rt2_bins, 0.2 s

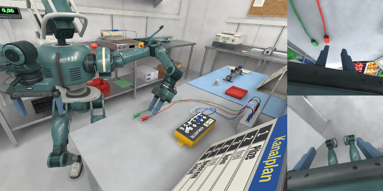R 417 8 144, 0 0 -100, 0 -100 0, 110. L 346 443 64, 27 -51 -82, 95 27 15, 33. Base. Camera 889 270 465, -85 19 -49, 19 98 6

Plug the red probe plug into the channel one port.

0 128 128 128 128 128 128 0 120 120 120 106 134 143 178 128 128 128
